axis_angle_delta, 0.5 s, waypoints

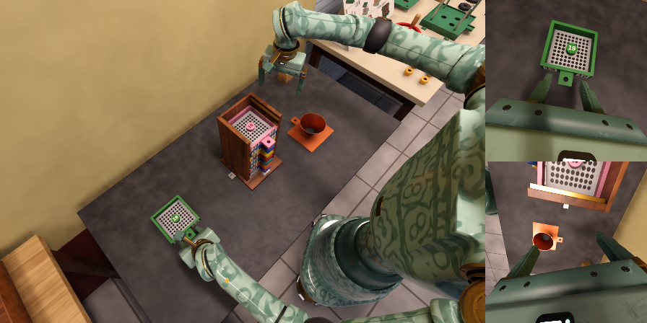R 535 -232 299, -1 1 -100, 100 1 -1, 110. L 638 262 56, 60 -24 -77, -38 -92 -1, 54. Base. Camera 407 351 895, 19 -43 -88, -92 -39 -1

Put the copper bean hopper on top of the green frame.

right position: -3.0 -2.7 -5.6; rotation: 0.35 0.07 0.93 19.9
left position: 1.2 -0.9 -3.1
base: 0.0 0.0 0.0
